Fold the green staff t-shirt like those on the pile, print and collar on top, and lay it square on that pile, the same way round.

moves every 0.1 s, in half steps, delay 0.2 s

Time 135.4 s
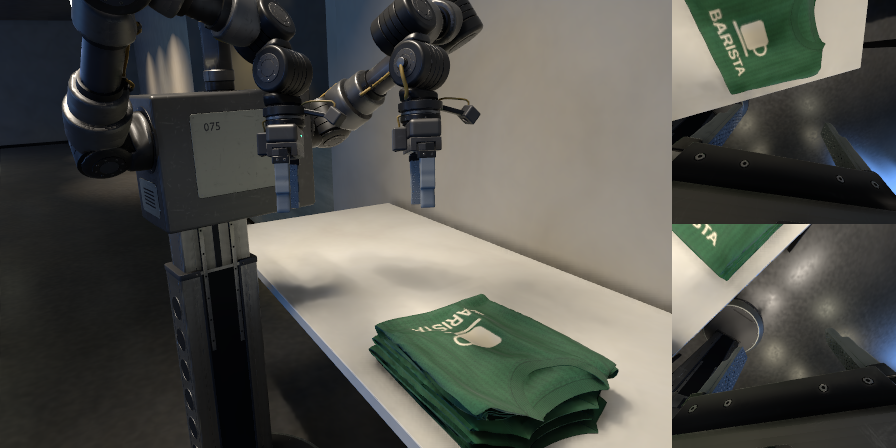C516 R482552445499598481498481402110e432462430 L536552444499598481497481402110e561477514

B529500500
hold
hold
hold
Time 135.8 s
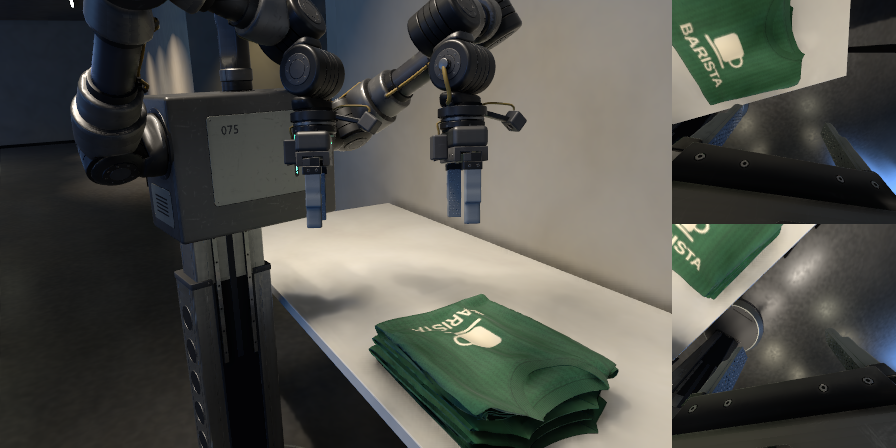C516 R491553433499598482498482402110e439462419 L545553432499598481497481402110e569477502

hold
hold
hold
hold
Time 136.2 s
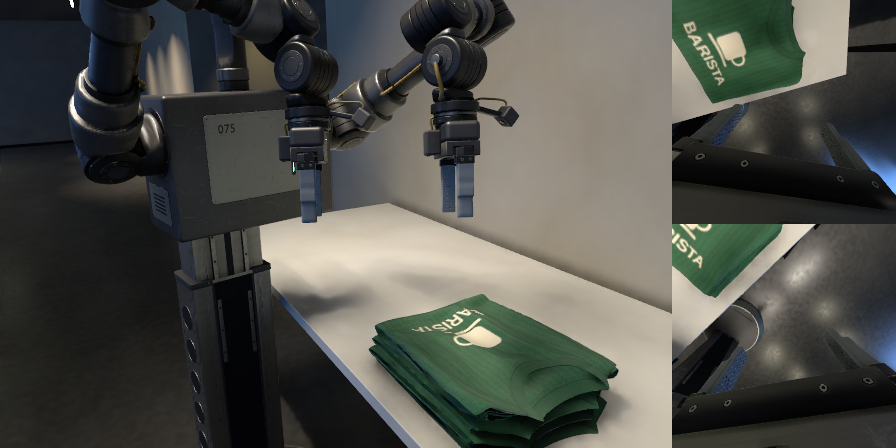C516 R489552435499598481498481402110e439462420 L543552434499598481497481402110e569477503

hold
hold
L510500506
L527506507502498499500
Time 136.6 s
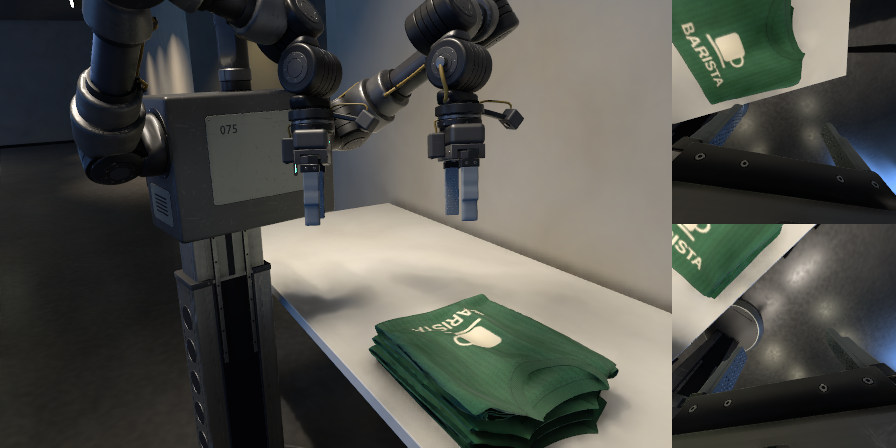C516 R490552435499598481498481402110e439462420 L543552433499598481497481402110e569477503

L543510513502496501500
L553510518502494501497
L565510523502494499500e519496532
L574514527502492499500e518494534
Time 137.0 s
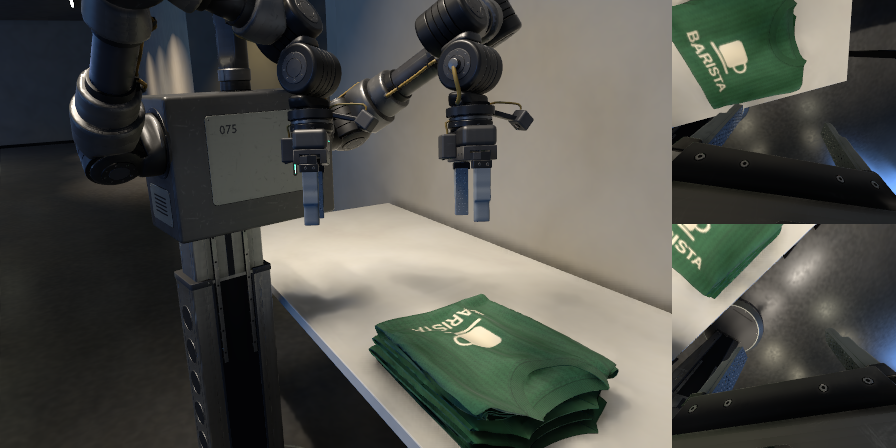C516 R490552435499598481498481402110e439462420 L551554436499598482500482402110e572479506

L581518529502492499500e522502535
L587524529504490501496
L589526529504490501500
L587530527504490501500
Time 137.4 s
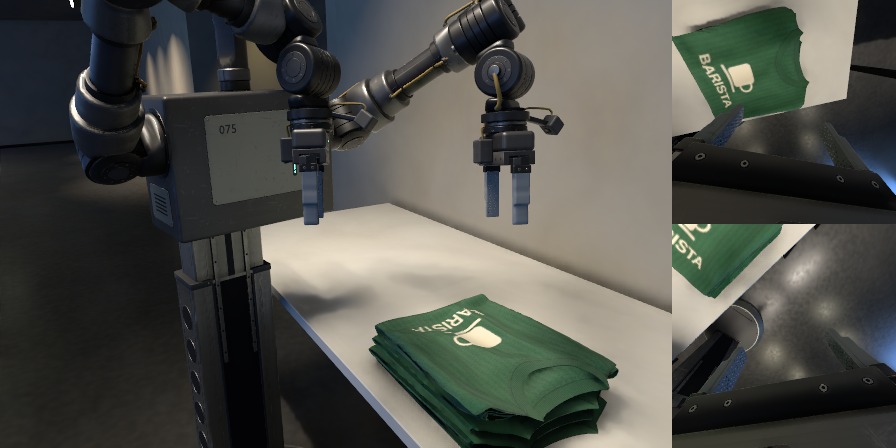C516 R490552435499598481498481402110e439462420 L568557441500599484506484401103e577479513

L580532527504490501500
L577532528504490499497
L570532526504490499500
L567536523504490499500
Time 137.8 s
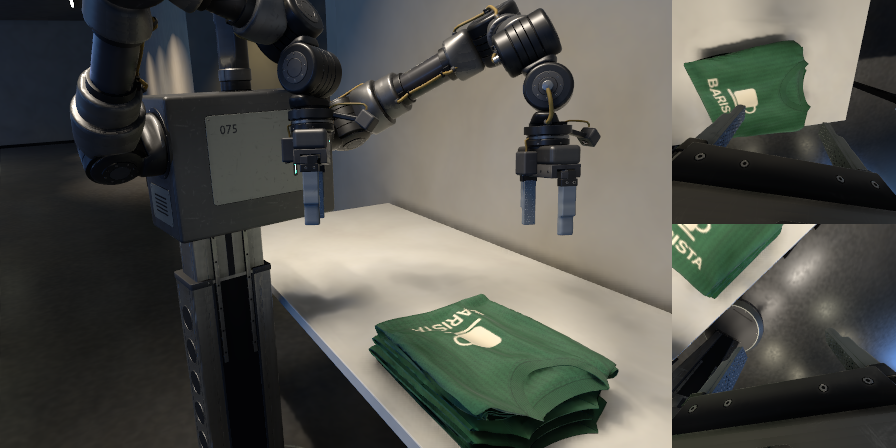C516 R490552435499598481498481402110e439462420 L585564447500599487513487402100e582485517

L564538521504490501500
L560542521504490501496e511522501
L555542520504490499500
L550544517504490499500
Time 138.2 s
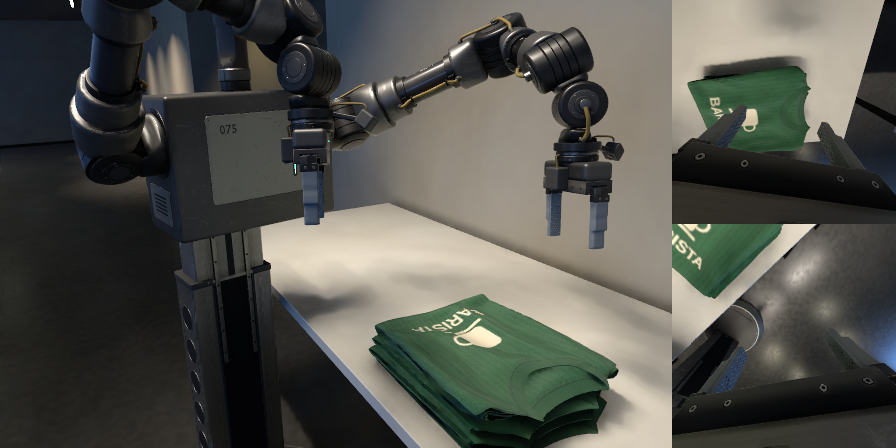C516 R490552435499598481498481402110e439462420 L599572452500600490520490402096e585490518

L546546516502490499500
L544548515502490499496
L539550514504490501500
L535554513504490501500
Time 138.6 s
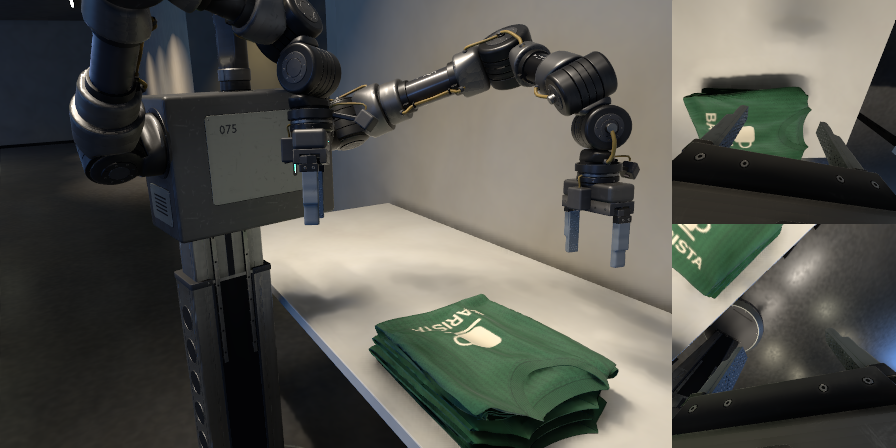C516 R490552435499598481498481402110e439462420 L609582455501600492527492404092e587496517

L530556510504490499500
L527556509504490499496e509554489
L521558509504490501500
L517560508504490501500
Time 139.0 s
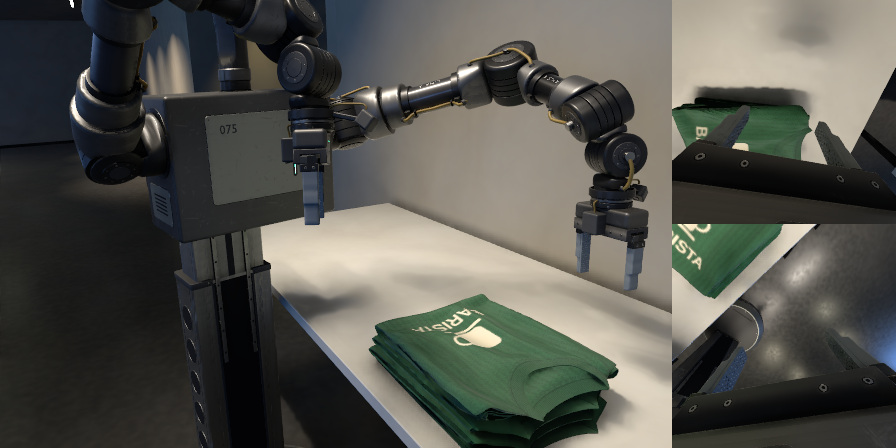C516 R490552435499598481498481402110e439462420 L615593458501600496534496406088e589505514

L514556504502492499500
L509552504502492499500
L505544503502494499500
L502538501502494499497
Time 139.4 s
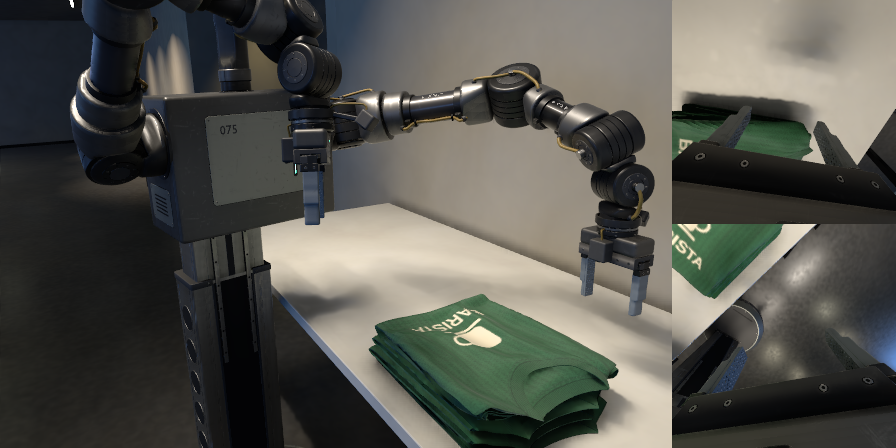C516 R490552435499598481498481402110e439462420 L619605459500600498540498408088e589515511

L500528500502496499500
L500520500
L500512500500498500500
hold
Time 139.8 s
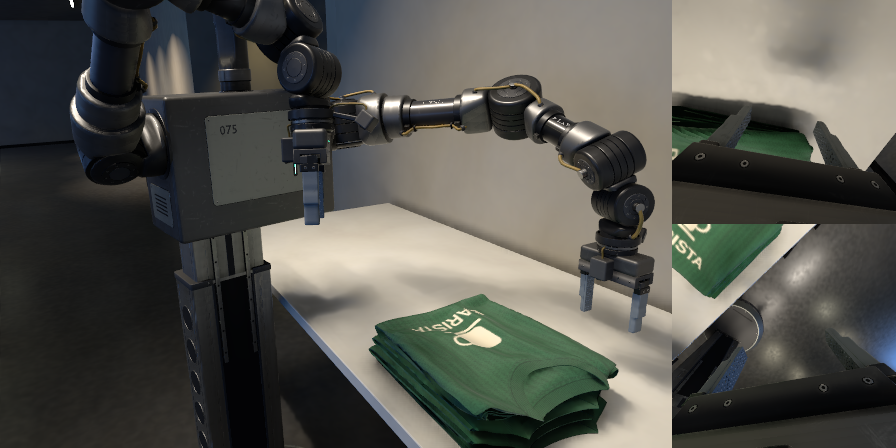C516 R490552435499598481498481402110e439462420 L619612459501600500542499409085e589519509

L500498500500500500500
hold
hold
hold
